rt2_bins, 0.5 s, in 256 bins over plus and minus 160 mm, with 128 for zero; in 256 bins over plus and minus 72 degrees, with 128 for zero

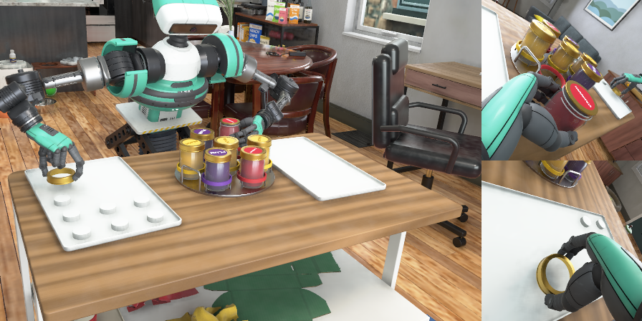R 427 -552 44, 1 0 -100, 71 71 1, 66, tips 15 7 124, 24 87 125, 7 87 125, -10 41 56, -22 41 51. L 421 0 53, -33 -91 -26, -94 34 -1, 59, tips 15 -11 124, 21 -85 126, 4 -86 125, -13 -85 121, -27 -81 109. Base. Camera 1612 -965 580, -71 60 -37, 63 77 6

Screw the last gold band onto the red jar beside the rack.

0 127 221 156 128 128 183 120 128 128 128 128 128 128 128 128 128 128 129 128 128 129 127 128 128 128 128 128 128 137 128 128 128 128 128 128 128 128 128 128 128 128 128 128 128 128 128 128
